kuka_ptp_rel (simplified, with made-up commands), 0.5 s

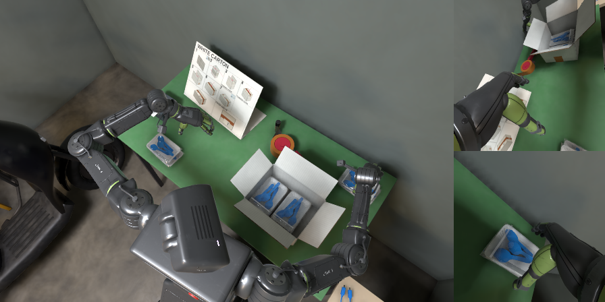R joints 52 37 -44 62 36 -63 23, 638 -376 77, -7 -10 -99, 99 -16 -5, 96, tips 15 -20 119, 21 113 120, 4 114 121, -13 115 117, -28 112 97. L joints 74 77 -65 111 107 -67 -29, 422 286 267, 0 0 -100, -50 86 0, 96, tips 15 15 122, 21 -105 124, 4 -109 124, -13 -110 120, -28 -107 101. Torso joints 451. Base. Camera -23 -200 1311, 37 28 -89, 50 -86 -7

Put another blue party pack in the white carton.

R: PTP_REL {A1 -1.61, A2 -1.54, A3 -0.27, A4 -3.37, A5 -1.05, A6 3.83, A7 -0.19}
